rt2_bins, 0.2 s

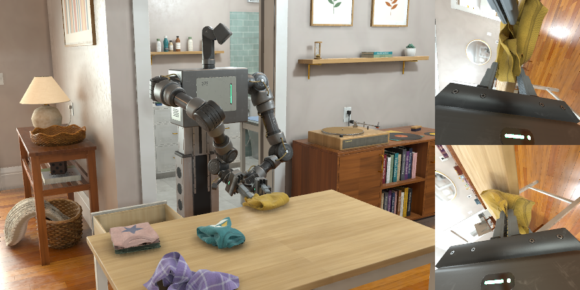R 497 -41 827, 84 26 -48, -50 0 -87, 4. L 494 54 808, 96 -26 -4, -4 0 -100, 42. Base. Camera 2083 -1007 1445, -87 45 -21, 46 89 -1

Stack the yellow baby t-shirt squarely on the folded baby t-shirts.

0 128 128 128 128 128 128 255 128 128 129 128 128 128 172 128 128 128
